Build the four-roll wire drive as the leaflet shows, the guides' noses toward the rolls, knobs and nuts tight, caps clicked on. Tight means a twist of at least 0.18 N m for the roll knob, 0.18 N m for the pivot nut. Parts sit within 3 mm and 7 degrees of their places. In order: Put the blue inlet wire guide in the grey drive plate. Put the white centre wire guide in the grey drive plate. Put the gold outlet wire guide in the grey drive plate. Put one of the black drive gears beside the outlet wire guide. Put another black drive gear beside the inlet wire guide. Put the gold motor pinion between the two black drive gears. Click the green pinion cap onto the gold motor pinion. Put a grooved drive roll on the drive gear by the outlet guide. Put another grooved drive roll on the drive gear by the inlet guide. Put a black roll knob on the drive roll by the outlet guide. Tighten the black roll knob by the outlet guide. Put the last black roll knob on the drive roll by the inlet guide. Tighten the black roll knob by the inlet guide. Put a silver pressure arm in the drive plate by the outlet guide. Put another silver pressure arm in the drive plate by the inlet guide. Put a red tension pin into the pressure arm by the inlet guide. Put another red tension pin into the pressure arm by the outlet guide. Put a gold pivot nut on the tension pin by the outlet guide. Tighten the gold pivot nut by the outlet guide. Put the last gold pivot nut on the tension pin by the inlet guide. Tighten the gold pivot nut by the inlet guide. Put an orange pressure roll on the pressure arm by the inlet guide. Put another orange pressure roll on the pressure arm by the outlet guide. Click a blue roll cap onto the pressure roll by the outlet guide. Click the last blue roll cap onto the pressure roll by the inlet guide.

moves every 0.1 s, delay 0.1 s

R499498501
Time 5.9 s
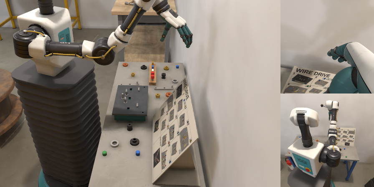C535 R536613512500600500592500461096t515488623i521606624m504606625r487607622l472604602e459623510

R499496501
R498489502e499490500
R498481502e498481500
R498472502e497473500
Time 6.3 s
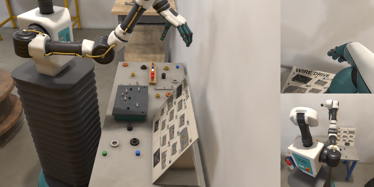C535 R535611512500600500592500461096t515488623i521606624m504606625r487607622l472604602e459622509

R499470501e497469499
R500472501e498470499
R500474501e498473499
R500478501e498477500
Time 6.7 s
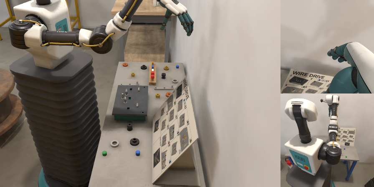C535 R535600512500600500592500461096t515488623i521606624m504606625r487607622l472604602e458609509

R500478501e498478500
R500478501e498479501
R499482501e499482502
R499488501
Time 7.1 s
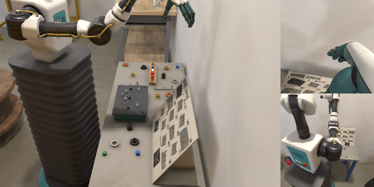C535 R536592512500600500592500461096t515488623i521606624m504606625r487607622l472604602e457600509

R499495502
hold
hold
hold
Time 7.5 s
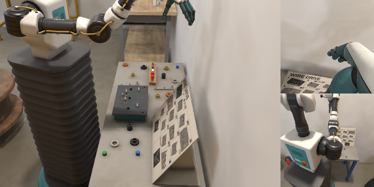C535 R536589512500600500592500461096t515488623i521606624m504606625r487607622l472604602e457597510

hold
hold
Ri499500500m500495500r500499500
Ri497500500m500471496r500482501l500495503
Ri495500500m501447477r501452490l503467506
